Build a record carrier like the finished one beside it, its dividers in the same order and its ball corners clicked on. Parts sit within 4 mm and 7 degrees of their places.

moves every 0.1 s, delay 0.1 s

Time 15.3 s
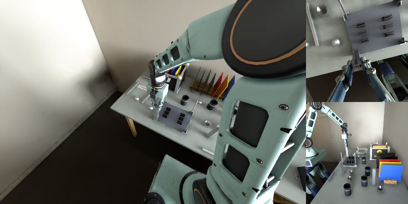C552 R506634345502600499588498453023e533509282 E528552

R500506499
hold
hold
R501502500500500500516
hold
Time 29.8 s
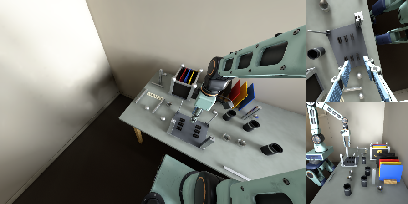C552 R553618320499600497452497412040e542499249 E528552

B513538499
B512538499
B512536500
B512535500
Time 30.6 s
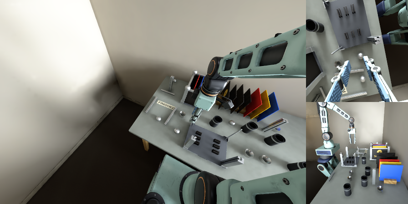C552 R553618319499600497452497412040e542499248 E528552

B508524500
B507522500
B506519499
B505515499
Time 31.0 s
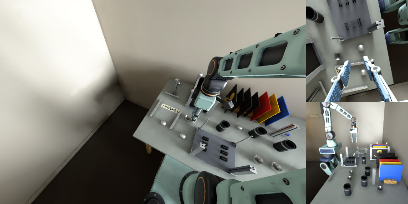C552 R553618319499600497452497412040e542499249 E528552

B504511500
B503507500
B502504500
hold
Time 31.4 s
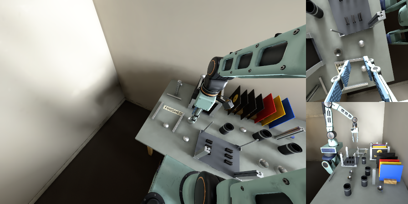C552 R553618319500600497452497412040e542499249 E528552

hold
hold
E500493
E500475
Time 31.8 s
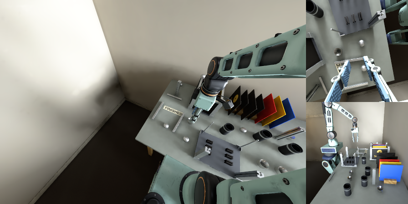C552 R553618319499600497452497412040e542499249 E528552

E500448
E500418
E500390
E461406
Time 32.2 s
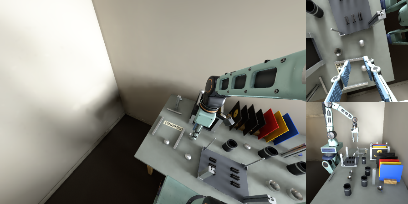C538 R553622317499600497452497412040e542503246 E528538

E408441
E362475
E341492
E368526
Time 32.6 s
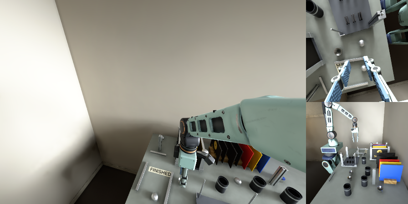C523 R516627329501600497489497401040e533509259 E506523

E420570
E464598
E488599
E496578
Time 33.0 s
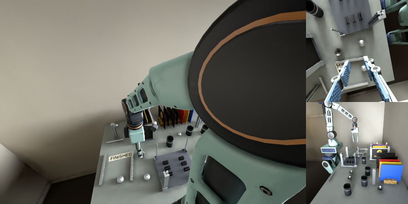C539 R479622330502600497525497403040e520503272 E485539

E499549
hold
hold
hold
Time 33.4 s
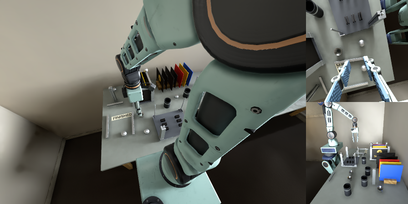C552 R479618333502600497526497403040e520499274 E485552

hold
hold
hold
R496501505500497500512
R490501511500493500500
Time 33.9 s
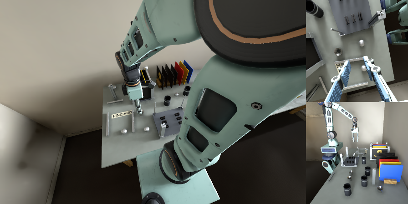C552 R478618334502600497528497404040e519499275 E485552

R480503520500487500500
R472504528501481500500
R466505536501477500500
R462505540501474501500
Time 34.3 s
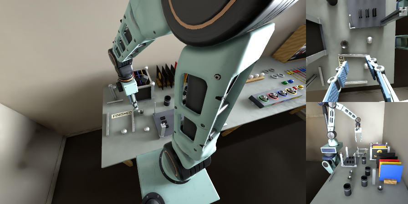C552 R465620348503600498556497417052e512502289 E485552

R460506542500472501500
R460506542501472501500
R460506542501473501500
R460505541501473501500
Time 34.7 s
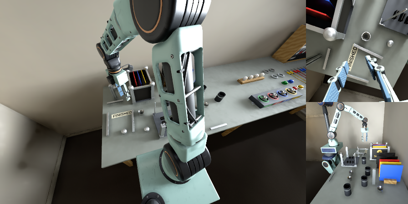C552 R448622366502600499585497447052e502511308 E485552

R460506542501472501500
R459506542501472501500
R459506542501472502500
R461505540501473502500
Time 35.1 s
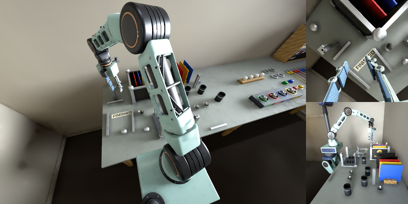C552 R432625382501600499598498482052e492526325 E485552

R464505538501475501500
R468505532501479501500
R478503523501485501500
R487501514501491501500
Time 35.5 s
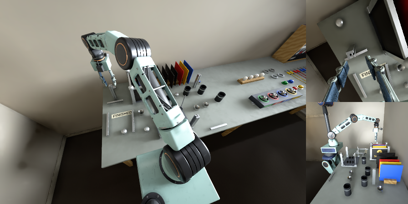C552 R419627396501600499599499513052e481546335 E485552

R494500507501496501500
hold
R499499500
hold
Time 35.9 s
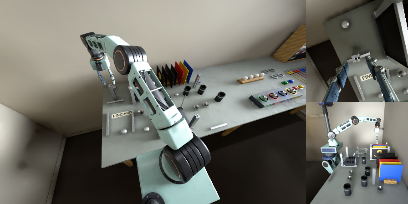C552 R417627397500600500599500517052e479548336 E485552

R499501501
R499505503500501500500
R498511504500503500500
R498521503
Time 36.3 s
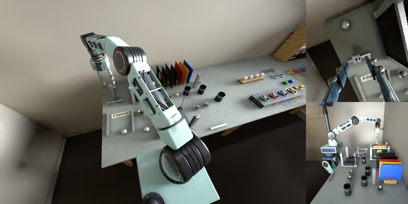C552 R417629398500600500599500515052e478550336 E485552

R499527502
R500523501500501500500
R500514501
R500506500
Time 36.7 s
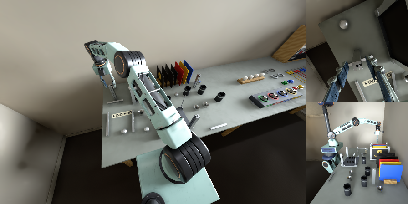C552 R416638399500600500599500513052e477554338 E485552

hold
hold
R500500500500500500460
R500500500500500500460
R500500500500500500460
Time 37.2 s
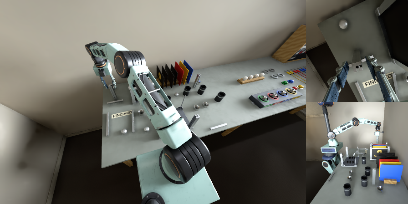C552 R416639399500600500599500513049e478554338 E485552

R500500500500500500460
R500500500500500500467
hold
R500499500
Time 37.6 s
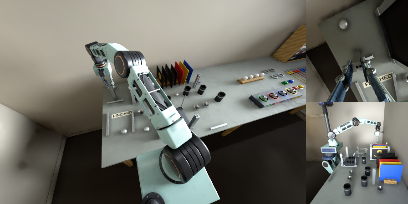C552 R417639399500600500599500513023e478554338 E485552

R500492500
R500482500
R500466499
R499453500
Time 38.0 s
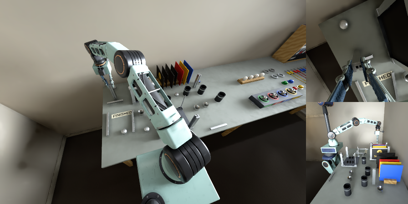C552 R417632399500600500599500513023e478551336 E485552

R500444499
R500444496
R500448486500499500500
R500455472500498500500e511466485
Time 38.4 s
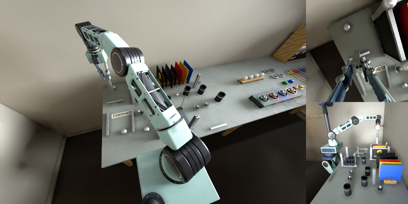C552 R416610398500600500599500513023e477547333 E485552

R501468458500498500500e521453478
R501479449500497500500e524451472
R501485444500497500500
R501486444499497500500
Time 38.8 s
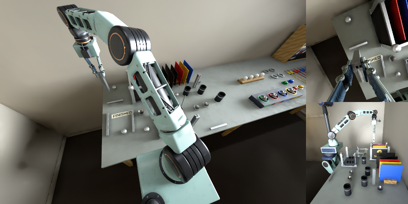C552 R416598379500600501598500518023e486526321 E485552

R501487444499497500500
R500487443499497499500
R500486443499497499500
R500486443499497500500
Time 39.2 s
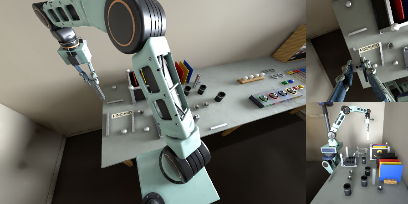C552 R417591351500600501597500522023e493513307 E485552

R501487446499497500500
R501488451499497500500
R500491464
R500494478499499499500
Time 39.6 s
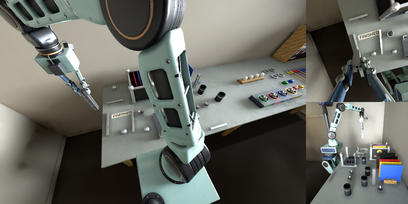C552 R417586331500600501597500526023e498507296 E485552

R500497490
hold
hold
hold
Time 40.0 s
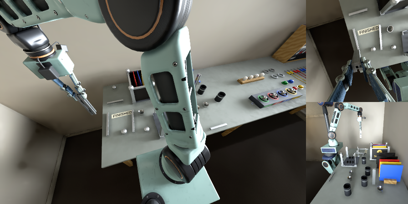C552 R417586328500600500596500527023e498507295 E485552

hold
B500497500
B500493500
B501489500
B501485500
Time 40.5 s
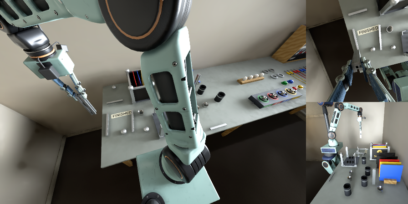C552 R417586328501600500596500526023e498507295 E485552

B501482500
B501479500
R500499500 B501476501
B501474501
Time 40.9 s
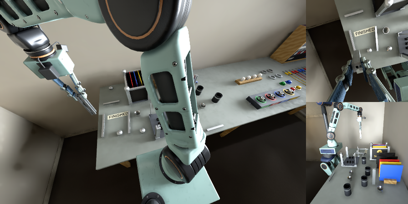C552 R417586328500600500596500526023e499507295 E485552

B501471500
B501468500
B501466500
B502465501
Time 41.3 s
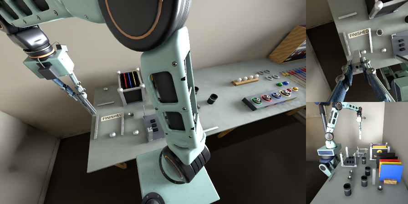C552 R417586328500600500596500526023e498507295 E485552

B502463501
B502462500
B501462500
B501461500
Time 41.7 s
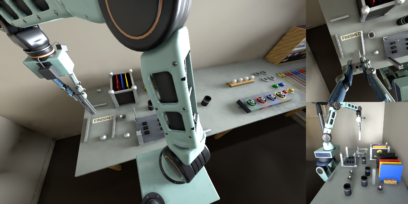C552 R417586328501600500596500526023e500507296 E485552

B501461501
B502462501
B502463500
B502463500
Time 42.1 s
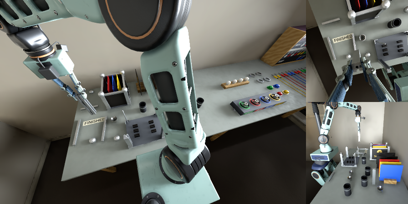C552 R417586328500600500596500526023e500507296 E485552

B501465500
B501467501
B501469501
B502472500
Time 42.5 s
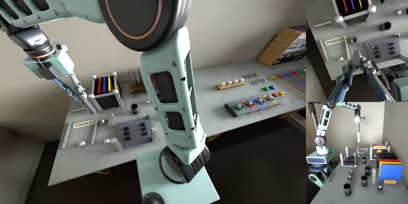C552 R417586328500600500596500526023e498507295 E485552

B501474500
B501476500
B501479500
B501483500
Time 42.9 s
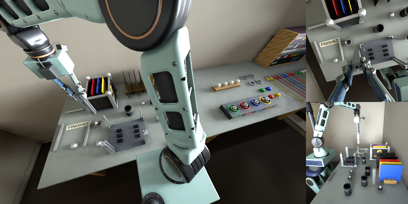C552 R417586328500600500596500526023e499507296 E485552

B500486500
B500490500
B500494500
B501497500
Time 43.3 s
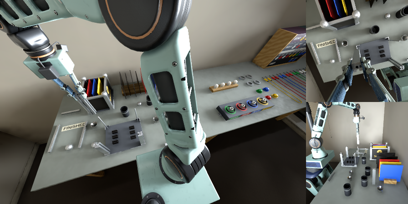C552 R417585328500600500596500527023e498507295 E485552

hold
hold
hold
hold
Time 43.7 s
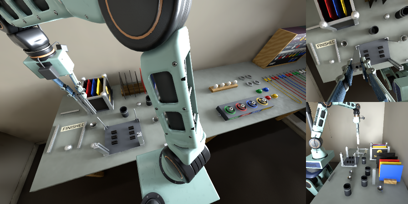C552 R417586328500600500596500526023e498507295 E485552

E513500
E540500
E575500
E604500
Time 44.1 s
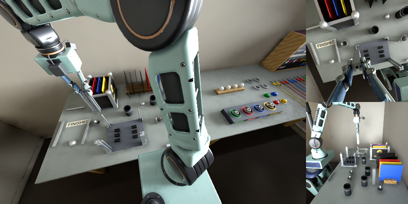C552 R431586338500600500599500513023e506507295 E492552

E620500
E618500
E600500
E567500
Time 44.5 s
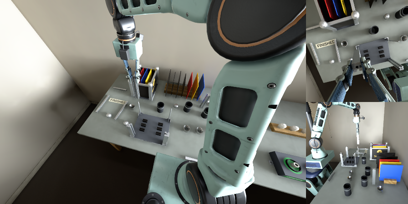C552 R489586358500600500593500464023e535507284 E521552

hold
hold
hold
hold
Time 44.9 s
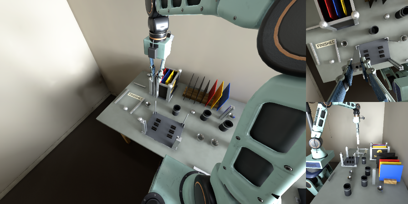C552 R504586358500600499588500453023e541507279 E528552

hold
hold
R500506496
R500513493
R500514493
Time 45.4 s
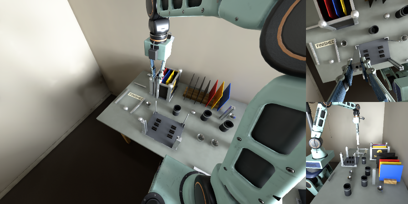C552 R504588357500600500588500453023e541506278 E528552

R500511495
R500509498
R500507499
R500508500
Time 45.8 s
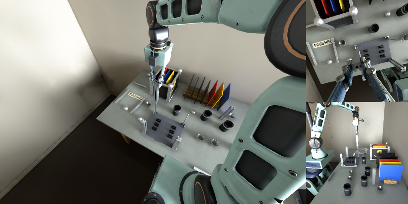C552 R504593356500600500588500453023e541506277 E528552

R500511500
R500518500
R500526500
R500536500
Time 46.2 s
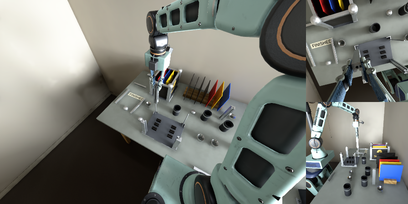C552 R504601356500600499588500453023e541507279 E528552

R500544500
R500547499
R500544499
R500537499
